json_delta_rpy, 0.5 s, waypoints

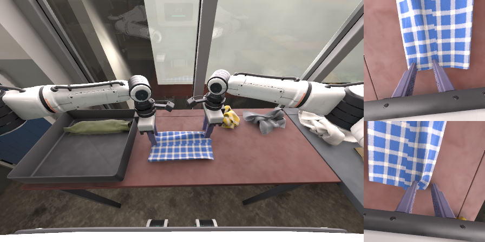R 486 -115 816, 0 0 -100, 100 8 0, 36. L 452 122 815, 0 0 -100, -100 -8 0, 40. Base. Head 0 49. Camera 148 0 1278, 66 0 -75, 0 -100 0

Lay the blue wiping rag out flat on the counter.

{"right": {"position": {"x": -3.5, "y": -0.2, "z": 3.5}, "rotation": {"roll": -0.5, "pitch": 0.6, "yaw": -1.5}}, "left": {"position": {"x": -2.3, "y": -0.3, "z": -0.7}, "rotation": {"roll": 0.0, "pitch": 0.1, "yaw": -0.1}}}
